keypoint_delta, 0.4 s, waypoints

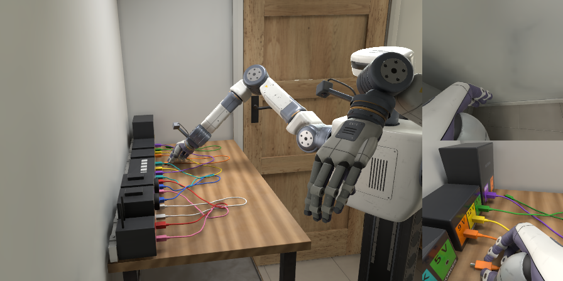R -195 537 1466, -61 79 -5, -9 0 100, 1, tips 17 33 124, 21 55 126, 6 43 71, -10 41 63, -21 39 58. L 200 274 546, 0 100 0, 77 0 64, 96, tips 15 12 123, 21 -106 124, 4 -106 125, -13 -107 122, -28 -104 102. Base. Camera 551, -1 29 96, 100 2 0

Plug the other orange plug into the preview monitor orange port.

R505468509502502506502502498t501511497i497490496m500500495r500500495l501501497 L499500501 B500500500
